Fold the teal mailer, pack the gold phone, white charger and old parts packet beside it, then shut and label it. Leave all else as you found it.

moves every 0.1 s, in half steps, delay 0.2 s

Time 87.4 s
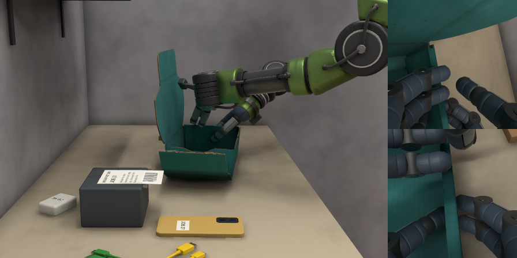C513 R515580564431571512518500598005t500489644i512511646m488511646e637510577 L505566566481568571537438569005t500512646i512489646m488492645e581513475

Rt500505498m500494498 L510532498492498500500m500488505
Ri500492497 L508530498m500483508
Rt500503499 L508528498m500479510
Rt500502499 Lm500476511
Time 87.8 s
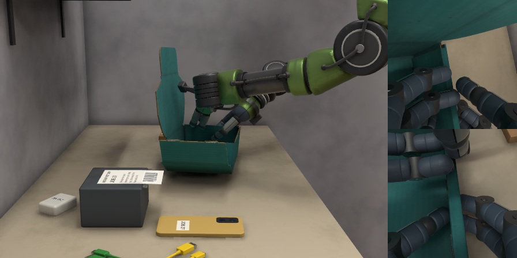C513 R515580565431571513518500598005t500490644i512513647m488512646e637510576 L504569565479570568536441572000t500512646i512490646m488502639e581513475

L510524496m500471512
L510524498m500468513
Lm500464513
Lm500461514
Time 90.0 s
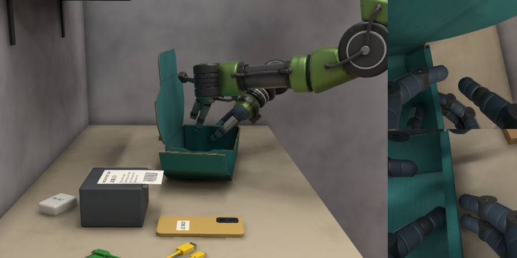C513 R515579564431571512518501598013t500486644i512516647m488516646e638510577 L505561564481569570536438570034t500517645i512485646m488447650e583514473

R502436498 L498464366498490492500m500512498
R500428498500500498500 L494472360498488490500i500499500
R498428486492496490500 L492480356496486488500
R495434474487494478500t500503500i500495500m500496500 L490484354496486486500
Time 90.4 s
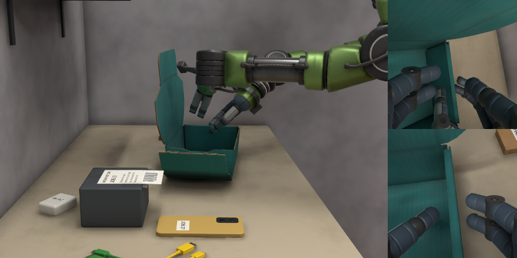C513 R515571564431571512518500598027t500478645i512522647m488522646e640509577 L505553548480569569532437571027t500522646i512479646m488476647e591515468

R491454458479490467500t500504500 L490490354496486486500
R490476446477490459500i500495500m500496500 L490494354496484486500
R488508436475488457500t500504501i500495500m500496501 L490500354496484484500
R486532430475488455500t500504501m500496501 L491504352496484484500
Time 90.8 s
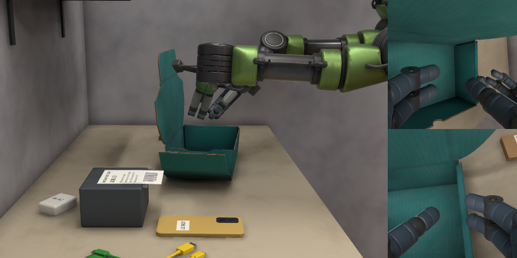C513 R514561561437578506515505599024t500479645i512520647m488520646e638510576 L503550524480571567522436574026t500522646i512479646m488478647e596515466

R484556429475488455500t500503499i500497499m500498499 L491510352496486484500
R484570431475488455500t500510496i500491497m500492497 L492516354496486484500
R488578440475488455500t500501500i500499500m500498500 L492528356496486484500
R490580450477490459500i500501501m500500501 L494540360494484486500
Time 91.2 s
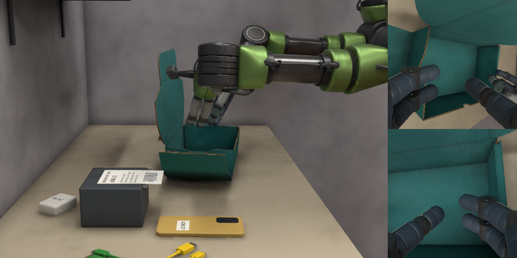C513 R512565550458590491511515598015t500483646i512515647m488516647e624514577 L501550501481574565510436576026t500522646i512479646m488478647e595515466

R495574466483492469500 L498558370494484486500
R499568482 L502572384494486486500
R502558494 L507584410496488488500
R502548500 L510590438496490488500
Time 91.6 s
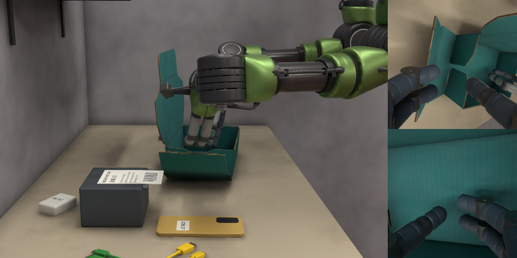C513 R511578541480595478510524596011t500485645i512514647m488514647e609515576 L500556479482577562498437578026t500522646i512479646m488478647e590515463

R502532500 L515586472496492490500
L514576498496494492500
L512552510
Rm500505503
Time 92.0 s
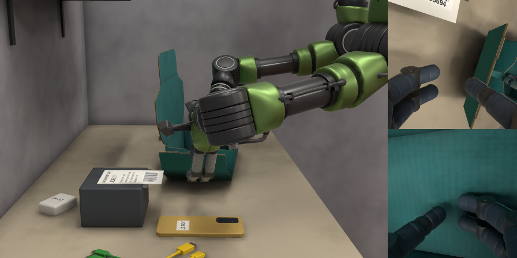C513 R510585540483596476510526596011t500485646i512514647m488512645e605515576 L501570467483578560489438578026t500522646i512479646m488478647e585514460

hold
Ri500503501m500507504
Rm500508505
Rm500509505 L500500500
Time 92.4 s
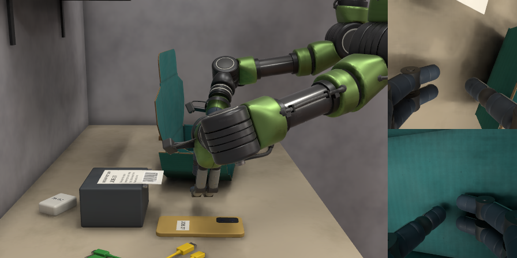C513 R510586540483596476510526596010t500485646i512513646m488510644e605515576 L503577468484579559487439579026t500522646i512479646m488478647e585514460

Ri500503501m500510505 L500500502
Ri500504501m500511506 L502502516500502500500
L503502530500504502500t500501500i500499500
Rm500512506 L505496540502506502500
Ri500503501m500513506 L505488542504508504500t500502500i500498500m500499500
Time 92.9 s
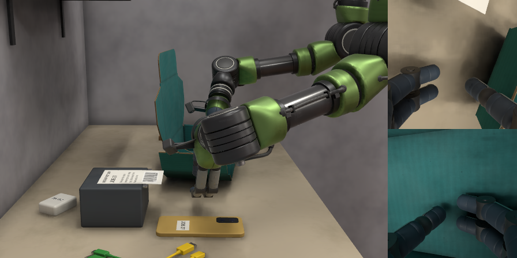C513 R510586540484596476510526596010t500485646i512514646m488511644e604515576 L503577469484580558487440579026t500522646i512479646m488478647e585514460

Rm500514506 L505482542504508506500i500499500
L505480544504508508500t500503500i500498500m500498500
Rm500515507 L505478544504508508500m500498500
Ri500502501m500516507 L507476546506508510500t500503500i500497500m500497500
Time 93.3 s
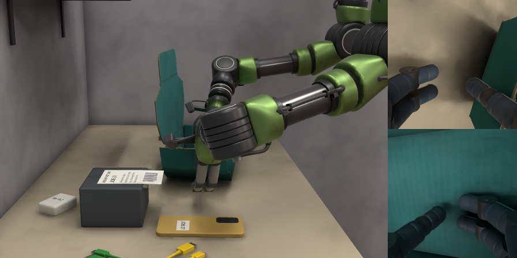C513 R510586540484596476510526596011t500485646i512515646m488511645e604515576 L503576475485579560491438578029t500523646i512477646m488478647e587514462

L506474550506508510500t500503499
Rm500517507 L506474554506508512500
Rm500518507 L506474564506512514500
Rm500519506 L508476576505516518500t500501500
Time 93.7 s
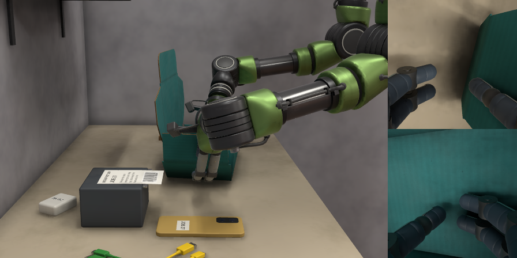C513 R510585540484596476510526596012t500485646i512516647m488511646e604515576 L504572482484576562498436577034t500526646i512475647m488475647e590515463

Ri500499500 L507478586503520522500
Rm500520506 L507484590501522524500t500502501i500499500m500499500
Ri500498499m500521506 L507494590499524526500
L505502586497524528500t500504501i500497500m500496500
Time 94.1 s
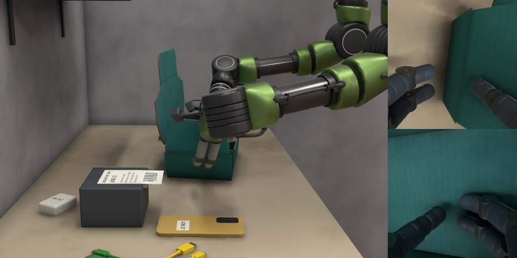C513 R510585540484596476510526596012t500485646i512516647m488512646e604515576 L505568494482573565510435575036t500527645i512474647m488475647e593515465

Rm500522506 L504508570489518530500t500505500m500497500
L504510552479510529500t500507500i500496500m500496500
Rm500523506 L505514536471500531500t500507500i500496500m500497500
Rm500523506 L507520526465490531500t500507500i500496500m500496500
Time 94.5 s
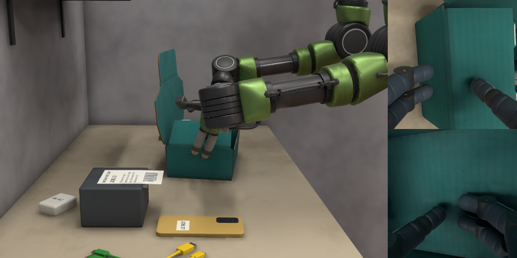C513 R510585540484596476510526596011t500485646i512515646m488512646e604515576 L506567507479572566529440574040t500529645i512472647m488472647e595515466

Rm500524506 L507526520463484529500
L508532516463480527500t500498501i500505500m500505500
Rm500525506 L508534510463478523500i500505500m500505500
L508534506463476521500t500495500i500501500m500501500
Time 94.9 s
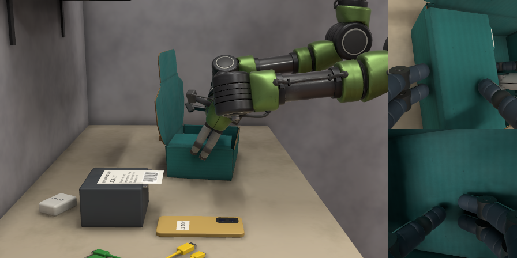C513 R510585540484596476510526596011t500485646i512515646m488512646e604515576 L506570512466578552535459584051t500536645i512468647m488468647e603515466

Rm500526505 L508532502463474519500t500496499i500503499m500503499
L506528502462474515500t500496499i500505499m500505499
L504522500460476513500t500495499i500506499m500506499
Rm500526506 L502518498460480511500
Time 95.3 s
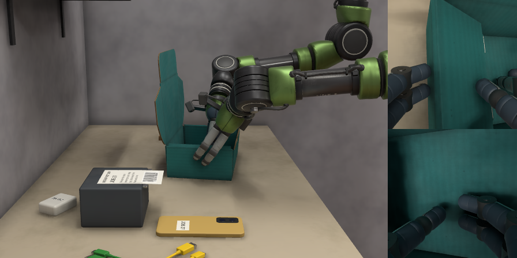C513 R510585540484596476510526596012t500485646i512515646m488513646e604515576 L507576513451582530527481594045t500532645i512470647m488470647e612514463

Rm500527506 L500514498460486509500t500496500i500504500m500504500
L498512498462492509500t500497500i500504500m500504500
L498510498466496507500t500496500i500504500m500504500
Rm500527507 L498510496472500505500t500495499i500506499m500505499
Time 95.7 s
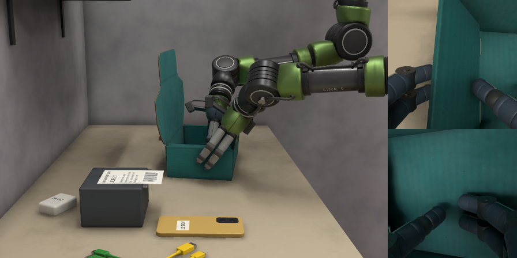C513 R510585539484596476510526596012t500485646i512515646m488513645e604515576 L508579512444582506516504599036t500528644i512475646m488476646e614513459

Rm500528507 L498508496478500503500t500494499i500506499m500505499
L498508494482500503500t500493499i500507499m500505499
L498504494t500493499i500506499m500505499
Rm500529507 L496504492t500493499i500507499m500505499
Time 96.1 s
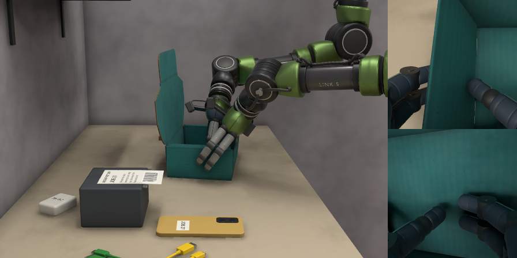C513 R510585539484596476510526596012t500485646i512515646m488513646e604515576 L508581511441580491514521597027t500524644i512479646m488481645e611513458

L498502492t500491498i500507498m500506499
L498502494t500490497i500507498m500505499
Lt500489497i500507498m500505499
Rm500530506 Lt500487496i500507498m500505499
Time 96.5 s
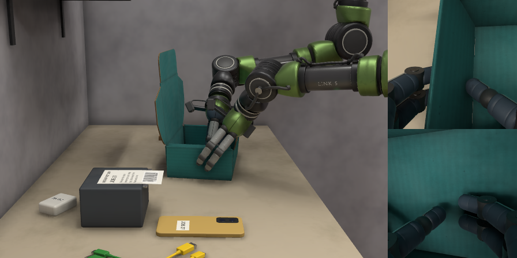C513 R510585539483596476510526596012t500485646i512515646m488513646e604515576 L507581510440579487514526596020t500522644i512484645m488486645e611513458

Li500508498
Rm500531506 Lt500486495i500508498m500506498
Lt500485495i500509498m500507498
L498500494508500498500t500484494i500510497m500507497
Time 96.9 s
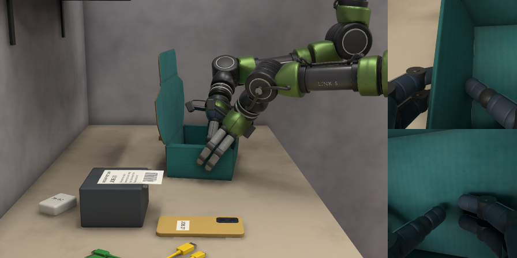C513 R510585540484596476510526596012t500485646i512515646m488513646e604515576 L507581510440579487514526596018t500521644i512485645m488488645e611513458

L498496492520500497500t500483494m500508497
Rm500532506 L498494490532500493500t500482494i500511496
L498494490542500493500t500481493m500509497
L498492490548500493500t500481492i500510496
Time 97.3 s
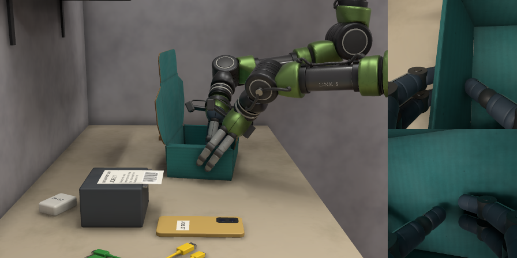C513 R510585540484596476510526596012t500485646i512515646m488513646e604515576 L507581509441580490514522596016t500521644i512486645m488489644e612513458

Rm500533506 L498492490550500494500t500480492i500510496m500510496
L498490490550500494500t500479491m500511495
L496490490550498494500t500479491i500510497m500512495
L496490492552498494500t500478490i500509496m500514494
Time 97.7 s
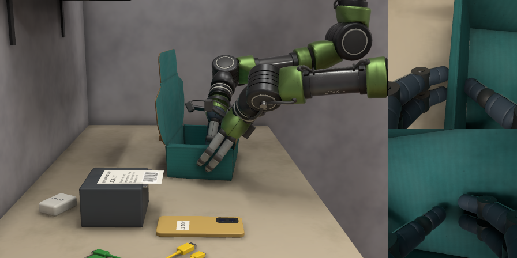C513 R510585539484596476510526596012t500485646i512515646m488513646e604515576 L507581509444582510515499599013t500519644i512489644m488489644e615513460

Rm500534506 L496488492552498494500t500477490i500509497
L496488492552498496500i500509496m500516493
L496488490548498495500
L496488492538498497500
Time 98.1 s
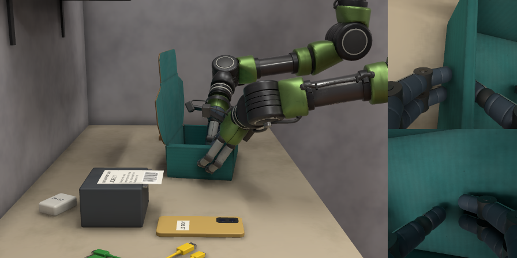C513 R510585539484596476510526596012t500485646i512515646m488513646e604515576 L507580508448579531514472595012t500518644i512491644m488488645e615513464

Rm500534505 Lt500476489i500506498m500519492
Rm500535505
Lt500476488i500505498m500521491
hold
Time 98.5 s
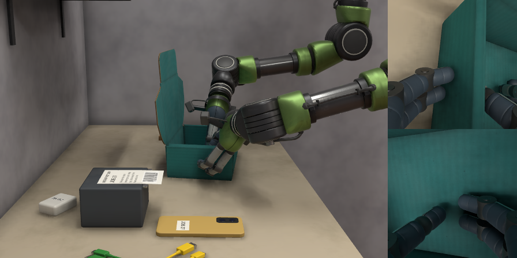C513 R510585539484596476510526596012t500485646i512515646m488513646e604515576 L507580508450573546513453588013t500519645i512493644m488486645e612514466

hold
L496494500490500504500
L498496502476500505500
L498498504462500507500
